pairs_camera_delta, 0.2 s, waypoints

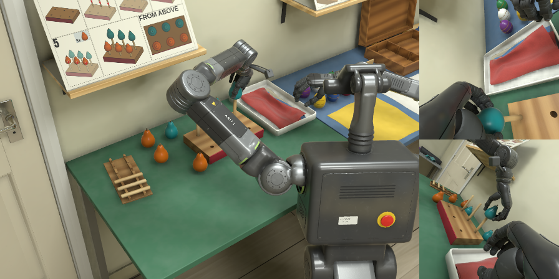R 333 -139 1709, -49 65 57, -86 -44 -25, 26, tips 15 26 125, 21 67 126, 4 68 125, -12 68 122, -27 69 109. L 99 -171 1707, -33 72 61, -42 47 -78, 43, tips 16 -17 124, 21 -74 125, 4 -75 125, -12 -69 122, -28 -71 109. Base. Camera 1083, 0 -78 -62

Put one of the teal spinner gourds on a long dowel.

R: position x=+0 y=+0 z=+0 grip=+1 thumb thumb_x=+0 thumb_y=+0 thumb_z=+0 index index_x=+0 index_y=+1 index_z=+0 middle middle_x=+0 middle_y=+0 middle_z=+0 ring ring_x=+0 ring_y=+0 ring_z=+0 little little_x=+0 little_y=+0 little_z=+0 | L: position x=+0 y=+2 z=+2 grip=-15 thumb thumb_x=+1 thumb_y=-12 thumb_z=-2 index index_x=+0 index_y=+7 index_z=-1 middle middle_x=+0 middle_y=+5 middle_z=-1 ring ring_x=+0 ring_y=-1 ring_z=+0 little little_x=+0 little_y=-1 little_z=+0 | base forward=+0 left=+0 turn_left=+0.0
